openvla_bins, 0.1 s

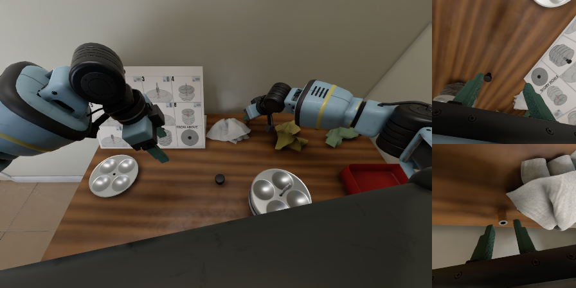R 145 -121 734, -24 12 96, -89 36 -26, 34. L -138 3 433, 20 53 82, -25 -78 57, 70. Base. Camera 563, 0 -60 -80

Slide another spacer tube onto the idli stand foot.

128 131 131 128 128 128 69 128 128 128 128 128 128 163 128 128 128
